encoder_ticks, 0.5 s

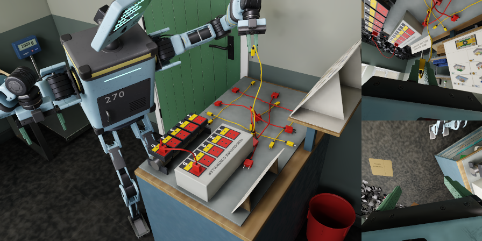R joints 138 77 -80 124 -63 115 -126, 320 -367 310, 0 0 -100, 0 100 0, 110. L joints 138 93 -79 103 115 -84 -20, 422 475 374, 57 -42 -70, 60 80 0, 14. Torso joints 448. Base. Camera 1303 -342 936, -71 36 -60, 52 85 -11
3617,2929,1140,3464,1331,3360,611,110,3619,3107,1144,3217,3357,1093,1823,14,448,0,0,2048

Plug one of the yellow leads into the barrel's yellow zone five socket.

3617,2929,1140,3464,1330,3360,611,110,3619,2976,1168,3033,3408,1006,1693,0,448,0,0,2048
